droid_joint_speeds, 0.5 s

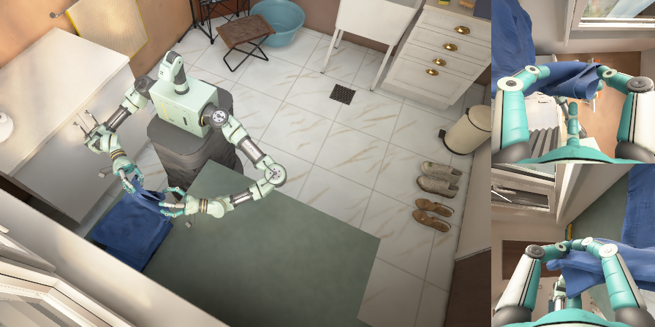R joints 66 20 -46 121 -148 69 27, 515 96 1053, 48 86 -19, -39 1 -92, 4, tips 0 -11 145, 10 1 143, -5 8 142. L joints 75 75 -92 116 25 35 -115, 488 197 976, 45 -88 15, 39 34 86, 81, tips 0 49 146, 42 -24 147, -42 -24 146. Torso joints 220. Base. Camera 755 736 2183, -43 -24 -87, -48 88 0

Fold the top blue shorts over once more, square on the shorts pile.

[0.00, 0.00, 0.00, 0.00, 0.00, 0.00, 0.00, 0.84, 0.000, 0.000, 0.000, 0.000, 0.000, 0.000, 0.000, 0.000, 0.000, -0.07, -0.07, 0.08, 0.06, 0.13, -0.13, -0.09, 0.43, 0.000, 0.000, 0.000, 0.000, 0.000, 0.000, 0.000, 0.000, 0.000, 0.000, 0.000, 0.000, 0.000]
